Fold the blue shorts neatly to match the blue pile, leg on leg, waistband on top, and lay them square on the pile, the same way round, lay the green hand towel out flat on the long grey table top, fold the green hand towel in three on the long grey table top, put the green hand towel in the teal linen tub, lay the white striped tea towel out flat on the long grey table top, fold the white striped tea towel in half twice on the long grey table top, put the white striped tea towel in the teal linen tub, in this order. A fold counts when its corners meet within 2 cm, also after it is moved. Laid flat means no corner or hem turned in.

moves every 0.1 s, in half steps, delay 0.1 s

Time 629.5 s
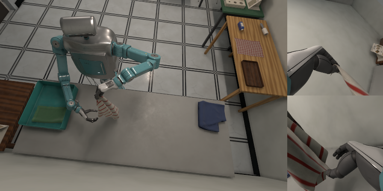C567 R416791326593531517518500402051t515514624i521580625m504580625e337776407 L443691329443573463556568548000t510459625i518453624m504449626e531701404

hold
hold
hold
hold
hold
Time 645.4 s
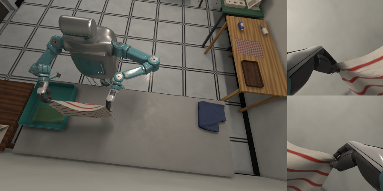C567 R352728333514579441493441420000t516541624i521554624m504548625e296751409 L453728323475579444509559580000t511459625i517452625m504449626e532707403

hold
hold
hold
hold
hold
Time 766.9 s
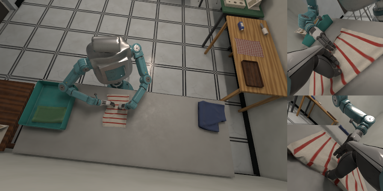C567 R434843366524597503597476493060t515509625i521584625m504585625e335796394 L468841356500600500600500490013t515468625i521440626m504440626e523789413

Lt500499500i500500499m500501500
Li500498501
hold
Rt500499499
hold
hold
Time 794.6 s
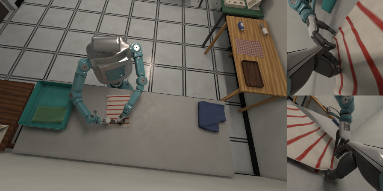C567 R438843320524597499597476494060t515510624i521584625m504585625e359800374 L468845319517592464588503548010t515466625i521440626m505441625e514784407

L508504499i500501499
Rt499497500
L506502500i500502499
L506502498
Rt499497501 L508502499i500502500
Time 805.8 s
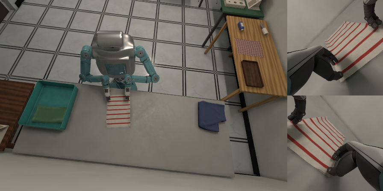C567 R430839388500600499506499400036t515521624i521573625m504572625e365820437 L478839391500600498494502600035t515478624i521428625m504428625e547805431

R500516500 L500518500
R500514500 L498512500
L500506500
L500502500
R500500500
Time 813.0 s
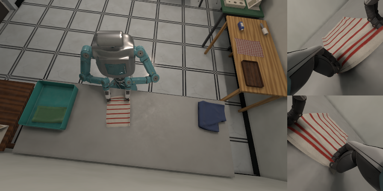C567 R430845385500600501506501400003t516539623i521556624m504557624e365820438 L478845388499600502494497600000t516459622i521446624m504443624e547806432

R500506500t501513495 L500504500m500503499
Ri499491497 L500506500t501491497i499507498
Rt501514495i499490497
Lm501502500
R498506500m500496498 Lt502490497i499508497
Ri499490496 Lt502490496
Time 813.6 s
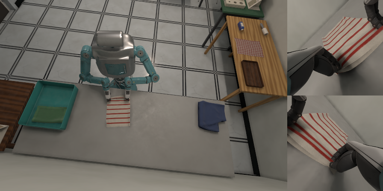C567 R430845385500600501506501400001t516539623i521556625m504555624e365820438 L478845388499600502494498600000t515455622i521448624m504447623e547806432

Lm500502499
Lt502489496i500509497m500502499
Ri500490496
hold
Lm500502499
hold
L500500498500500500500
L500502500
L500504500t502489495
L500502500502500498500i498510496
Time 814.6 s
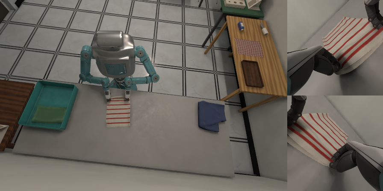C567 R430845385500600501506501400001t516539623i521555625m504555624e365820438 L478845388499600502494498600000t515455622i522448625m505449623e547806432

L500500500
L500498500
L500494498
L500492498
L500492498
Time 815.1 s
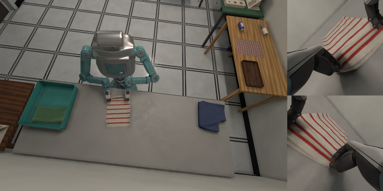C567 R430845385500600501506501400001t516539623i521555625m504555624e365820438 L478845388500600503494497600000t514455622i520447625m505449623e546806431

L500494498
L500494498
hold
hold
hold
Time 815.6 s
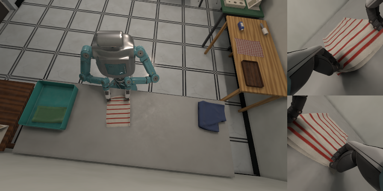C567 R430845385500600501506501400001t516539623i521555625m504555624e365820438 L478843388500600503494497600000t515455622i520447625m505449623e546806431

R500500500500500500500
hold
Rm501496499
hold
R500502500
Rt501515494
L500496500
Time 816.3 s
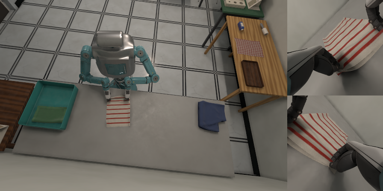C567 R430845385500600501506501400001t516539623i521555624m504555624e365820438 L478843388500600503494497600000t515455622i520447625m505449623e546806431

L500494498t502492497i500508496m500501500
L500490498t502491496i500509496
L500488498t502490496i500510496m500502500
L500484498t502494498i500507498m500501500
L500482498t501503501i500500499m500496501
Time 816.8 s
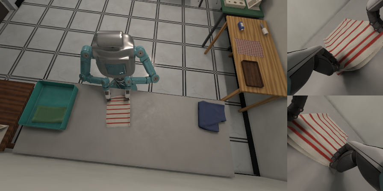C567 R430845385500600501506501400001t516539623i521555624m504555624e365820438 L478841387500600503494497600000t515455622i521447625m505448624e546805430

L500484498t500509502i500495500m500493501
L500486500t500508502m500494501
L498490502t500509501i500493501m500494501
L498494502t500505501i500496501m500497501
L500496502t500506500i500495500m500495500
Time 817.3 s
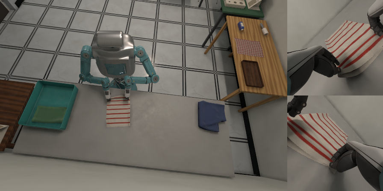C567 R430845385500600501506501400001t516539623i521555624m504555624e365820438 L478837387500600503494497600009t515465624i522441625m504441625e546805428

L500498502498500500500t500503500i500498500m500498500
L500498504t500506500i500495500m500495500
L500498504t500502500i500498500m500498500
L500498504498500500500t500506500i500494500m500494500
L500498504t500502500i500498500m500498500
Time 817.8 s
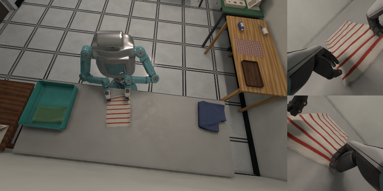C567 R430845385500600501506501400001t516539623i521555624m504555624e365820438 L478836388500600502494498600020t515471624i522436625m504436625e546805429

L500500506t500506500i500494500m500494500
L500500504t500502500i499498500m500498500
L500500504498500500500t500506500i499494500m500494500
L500500504t500502500i500498500m500498500
L500500504t500505500i500496500m500496500
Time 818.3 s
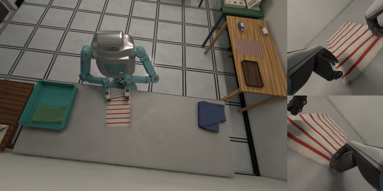C567 R430845385500600501506501400001t516539623i521555624m504555624e365820438 L477836389500600500494500600033t515477624i521429625m504429625e546805429

hold
hold
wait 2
L502502502t501500500
L504504504t501499500
L506508504500500502500t501495500i500503500m500502500
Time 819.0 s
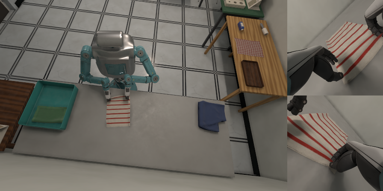C567 R430845385500600501506501400001t516539623i521555624m504555624e365820438 L478836390500600500494500600040t515481624i521426625m504426625e546805430

L508510504500498504500t500498500i500502500
L508512506t500495500i500503500
L508514506500498502500t499500500i500501500m500501500
L508516504502498502500t500497500i500502500m500501500
L506516502t500501500i501500500
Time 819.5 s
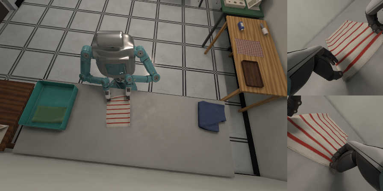C567 R430845385500600501506501400001t516539623i521555624m504555624e365820438 L479838391498600500493500600033t515476624i521429625m504428625e549806433

L502516502500500502500t500501500i500499500
L500516502i500499500
L502516500
L500516498
L500512500
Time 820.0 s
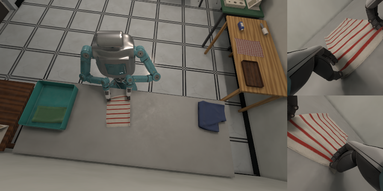C567 R430845385500600501506501400001t516539623i521555624m504555624e365820438 L480842392496600500492499600033t515477624i521429625m504429625e550806435

L500508500
hold
hold
hold
L500502500
L500504500
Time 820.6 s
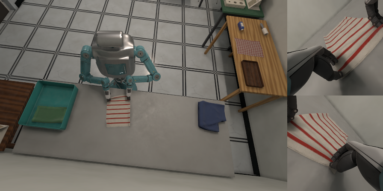C567 R430845385500600501506501400001t516539623i521555624m504555624e365820438 L480845392496600501492499600034t515477624i521429625m504429625e550806436

L500508500
L500508500
L500508500
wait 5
L500506500t501498500i500501500
Lt501492499i500504500m500502500
L500506498t501486497i500508498m500504499
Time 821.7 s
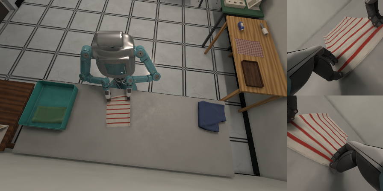C567 R430845385500600501506501400001t516539623i521555624m504555624e365820438 L480845392496600500492499600033t515477624i521429625m504429625e550807436

L500506496t502482495i500511497m500506498
Lt501486496i500510497m500506498
L500506498t501493499i500506499m500504500
L500504498t500497500i500504500
L500504498t500500501i500501501m500501501
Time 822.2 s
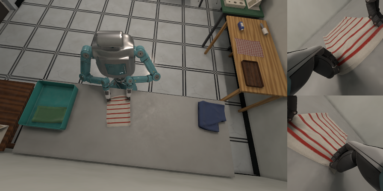C567 R430845385500600501506501400001t516539623i521555624m504555624e365820438 L480846391496600500492500600005t516459620i521441623m504437623e550807436

L500506498i500502501m500502501
L500508498t499502501i500500501m500501501
L500508498t499503502i500498501
Lt499504502
Lt499505502i500497501
Lm500499501
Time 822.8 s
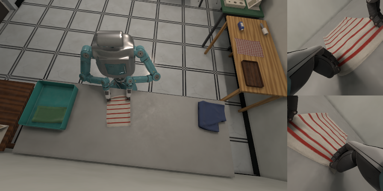C567 R430845385500600501506501400001t516539623i521555624m504555624e365820438 L480845390496600500492500600006t516461622i521442624m504439624e550807436

Lt499506502i500497501
L500502500
Li500497501
L500500500t500505502
L502496500t500506502i500497501m500498501
L500490500t500509501i500494501m500495501
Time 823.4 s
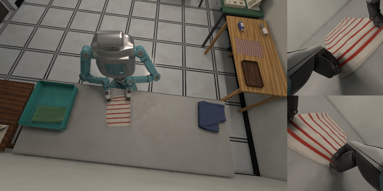C567 R430845385500600501506501400001t516539623i521555624m504555624e365820438 L480845390496600501492499600012t516465624i521439625m504438625e550807436

L500484502t500507500i500494500m500495500
L498486506502500498500i500496500
L495490510506500498500t500504500i500497500m500497500
L491494513508500499500t500504500i500497500m500497500
L491496513508500499500
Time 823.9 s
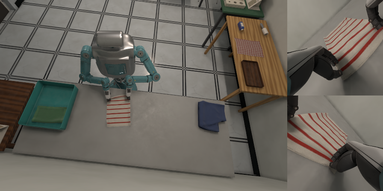C567 R430845385500600501506501400001t516539623i521555624m504555624e365820438 L480842392497600503492497600027t515474624i521432625m504432625e549806435

L493496514508500499500t500503500i500497500m500497500
L493498514506500498500
L493498514506500498500t500502500i500498500m500498500
L493500514506500498500
L493500512506500498500m500499500
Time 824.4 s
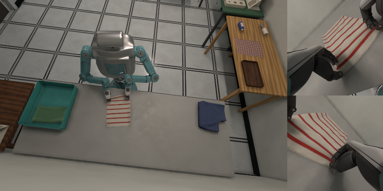C567 R430845385500600501506501400001t516539623i521555624m504555624e365820438 L478841396499600509492491599034t515478624i521428625m504429625e546808433

L495500510506500498500
L498500506
hold
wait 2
L500502500
L498504502
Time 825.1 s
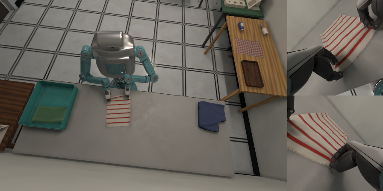C567 R430845385500600501506501400001t516539623i521555624m504555624e365820438 L477841398499599512492488599035t515478624i521428625m504428625e545808433

L498504502
L498504504
L500506504
L498508504
L498508504
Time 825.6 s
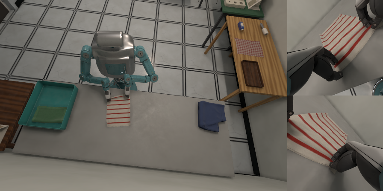C567 R430845385500600501506501400001t516539623i521555624m504555624e365820438 L477842399500599512492488599035t515478624i521428625m504428625e544809433

L498506504500502500500
L500504504
L500502502
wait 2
L500502500
L500504500
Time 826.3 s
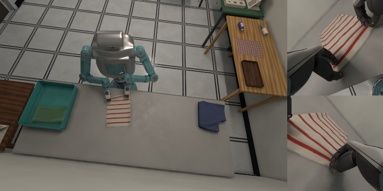C567 R430845385500600501506501400001t516539623i521555624m504555624e365820438 L476844400500599512493488599035t515478624i521428625m504428625e545809434

L500504500
L500504500
L500504502
L500506502
hold
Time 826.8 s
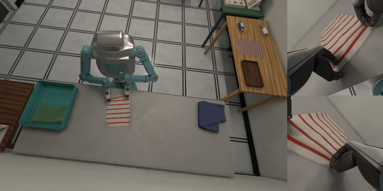C567 R430845385500600501506501400001t516539623i521555624m504555624e365820438 L476844400500599512493488599035t515478624i521428625m504428625e545810435

hold
Li500499500
R500502498 L500504500
R500502494 L500504496 B498500500
R501502490 L501504492 B496500500
R501502488 L501504490m499499501 B494500500
R501502486 L501504488i501498501 B493500500
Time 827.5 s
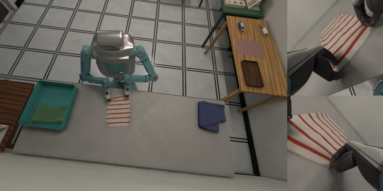C567 R430845385500600501506501400001t516539623i521555624m504555624e365820438 L476844400500599512493488599035t515478624i521429625m504428625e545809435

R499502484 L501504484 B492500500
R499502480 L501504482 B491500500
R502502476 L501504478m500499500 B490500500
R502502474 L502506476i500498501 B489500500
R502502472 L502506474 B487500500
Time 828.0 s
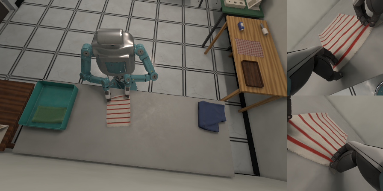C567 R430845385500600501506501400001t516539623i521555624m504555624e366820440 L476844399500599512493488599035t515478624i521429625m504428625e544809438

R502502470 L502504472i500497501 B486500500
R502502470 L502506472m501499500 B485500500
R502502468 L502506470i500497500 B485500500
R502502466 L502506468m501500500 B485500500
R502502464 L502506466i500497500m500501500 B484500500
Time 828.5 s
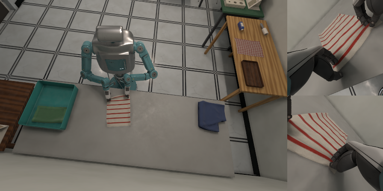C567 R430845385500600501506501400001t516539623i521555624m504555624e368819444 L476844400500599512493488599036t515478624i521428626m504427625e543807443

R500502464 L502506466 B483500500
R500500464 L502504466e499490484 B483500500
R502502464 L502504466 B484500500
R502502464 L502506464 B484500500
R502502464 L502506466 B484500500
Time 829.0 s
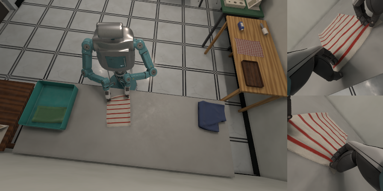C567 R430845385500600501506501400001t516539623i521555624m504555624e370817448 L476844400500599512493488599035t515478624i521428625m504428625e541805448

R502502466 L502504468 B484500500
R502502466 L502504468 B484500500
R502500468e503488480 L502504468m499499500 B485500500
R502500470 L502506470 B486500500
R502502472 L502506472 B487500500
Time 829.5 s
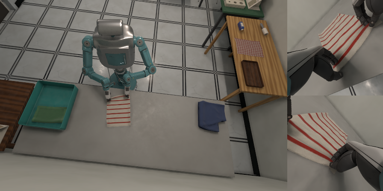C567 R430845385500600501506501400001t516539623i521555624m504555625e372815451 L476844400500599512493488599035t515478624i521428625m504428625e539804453

R502502474 L504504476 B488500500
R502502476 L501504478i501497501m501500500 B489500500
R501502480 L501506478 B490500500
R501502482 L501506482 B491500500
R501502484 L501506486 B493500500
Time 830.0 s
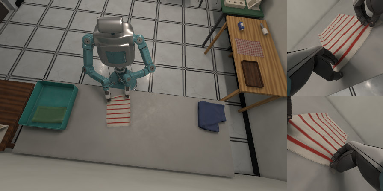C567 R430845385500600501506501400001t516539623i521555624m504555625e373813454 L476844400500599512493488599035t515478624i521428626m504428625e537803457

R501502488 L501506488 B495500500
R501502490 L501506490 B496500500
Li500497500 B497500500
R500502496 L500506498
hold
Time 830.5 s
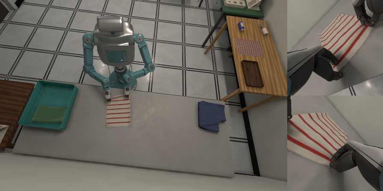C567 R430845385500600501506501400001t516539623i521555624m504555625e374812455 L476844400499599512493488599036t515478624i522428625m504428625e536802459

hold
Li499497500
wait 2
R500500500 L500500500500500500500i500497501m499500500
R500502504 L500502504
R499504508 L499504508
R499504512 L499504512
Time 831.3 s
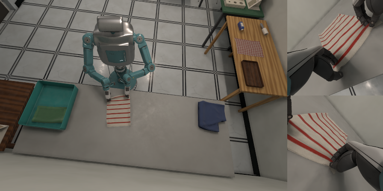C567 R430845385500600501506501400001t516539623i521555624m504555625e374812456 L476844400499599511493489599036t515478624i521426625m504428625e536802459

R499504514 L499504516i501501500m501500500
R499504516 L499504518
R499504518 L499504520i500502500
R499504520 L499504522i500502500
R499504520 L501502522i500502500
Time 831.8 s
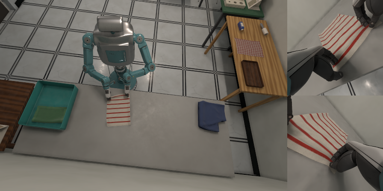C567 R430845389500600501506501400001t516539623i521555624m504555625e373813458 L476844403499599511493489599036t515478624i521426626m504428625e537803461

R499504520 L501502520i500502500
R499504520 L499502520i500502500
R499504520 L497502520
R497504520 L499502520
R497504520 L499502518
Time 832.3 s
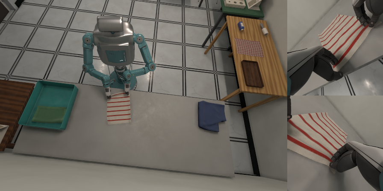C567 R430845394500600501506501400001t516539623i521555624m504555625e371815461 L476844409499599511493489599035t515478624i521428626m504428625e538804463

R499504520 L499502518
R499504520 L499502518
R499504520 L499502520
R499504520 L499502520
R499504520 L499502518
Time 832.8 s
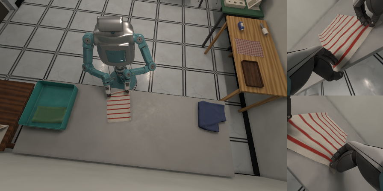C567 R430845399500600501506501400001t516539623i521555624m504555625e370816463 L475844414499599511493489599035t515478624i521428626m504428625e539805465

R499504518 L499502516
R499504516 L499502516
R499504512 L499502512
R499504510 L499502508i499500499
L500502504
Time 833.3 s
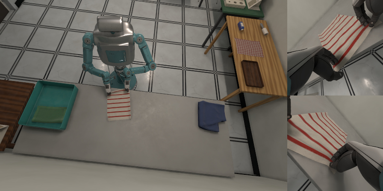C567 R429845403500600501506501400001t516539623i521555624m504555625e369817466 L475844417499599511493489599035t515478624i521428626m504428625e540806467

hold
Li500499500
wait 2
L500500500496500500500m499499501
L500502502490500499500i501499501
L500504502486500499500
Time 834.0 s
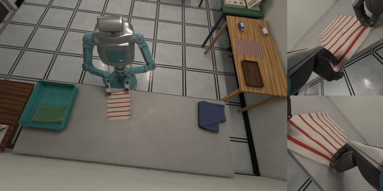C567 R429845403500600501506501400001t516539623i521555624m504555625e369817466 L475844418500600510493490599036t515478624i521428625m504428625e540807467

L500504504482500499500i500501500
L500506504480500499500i500501500
L500506504478500499500
L500506504476500498500
L500506502476500498500m501500500
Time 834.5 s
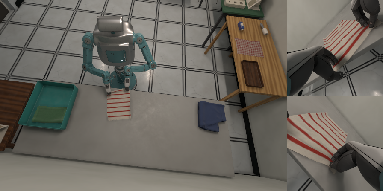C567 R429845403500600501506501400001t516539623i521555624m504555625e369817466 L475845419501600492493508599035t515478624i521428625m504428626e542808472

L502506502478500499500
L500506502478500499500
L500508502478500501500
L500508502476500498500m500501500e505504516
L500506502476500498500t500499500i500501500
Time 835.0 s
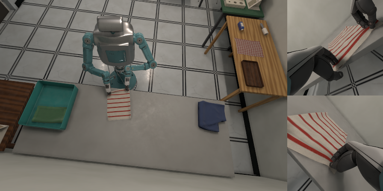C567 R429845403500600501506501400001t516539623i521555624m504555625e369817466 L475847418501596471493529595035t515478624i521428625m505428625e543811478

L500506502478500499500
L500506500478500499500t500495499i500503499m500502499
L500506500478500499500t500498500i500502500m500502500
L500506500476500498500t500497500i500503500m500502500
L500506500478500499500t500502500i500499500m499500500
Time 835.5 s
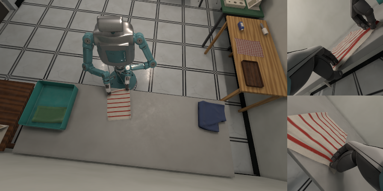C567 R429845403500600501506501400001t516539623i521555624m504555625e369817466 L475848418503588452494548587030t515475624i521431625m505430625e543812482

L500504498484500499500t500500501i500501500m500501500
L500502496490500499500t500495499i500504499m500502499
L500500494t500498500i500502500m500503500
L500498494t500495500i500503500m500504500
Li500503501m500504501
